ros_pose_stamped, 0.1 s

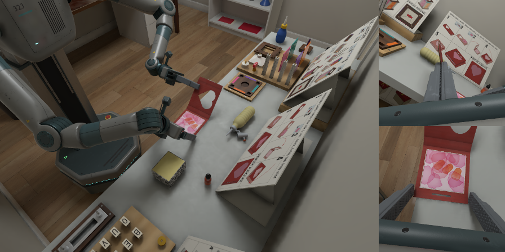R 705 30 17, 5 58 -81, 100 -8 0, 118. L 669 237 85, 100 -8 -1, -6 -73 68, 1. Base. Camera 1051 -450 778, -33 53 -78, 86 51 -2
right_pose: {position: {x: 0.7050, y: 0.0302, z: 0.0173}, orientation: {x: -0.700, y: -0.646, z: -0.225, w: 0.206}}
right_gripper: {position: 0.1184}
left_pose: {position: {x: 0.6690, y: 0.2366, z: 0.0854}, orientation: {x: 0.670, y: 0.232, z: 0.645, w: 0.285}}
left_gripper: {position: 0.0010}
base: {forward: 0.0000, left: 0.0000, turn_left: 0.000}

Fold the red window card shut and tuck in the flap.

right_pose: {position: {x: 0.7126, y: 0.0304, z: 0.0181}, orientation: {x: -0.701, y: -0.644, z: -0.225, w: 0.207}}
right_gripper: {position: 0.1087}
left_pose: {position: {x: 0.6747, y: 0.2163, z: 0.1004}, orientation: {x: 0.688, y: 0.160, z: 0.672, w: 0.222}}
left_gripper: {position: 0.0003}
base: {forward: 0.0001, left: 0.0000, turn_left: 0.000}
